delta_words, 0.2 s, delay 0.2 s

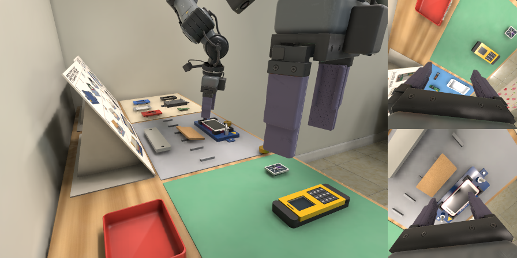R 37 229 788, -13 99 10, 24 -6 97, 74. L 113 95 240, -6 100 0, 72 4 69, 94. Base. Camera 311, -2 35 94, 100 5 0

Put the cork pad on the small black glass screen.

R left 9 up 1 near 2 tipaway 2 ccw 17 tipleft 3 L right 0 B500500500
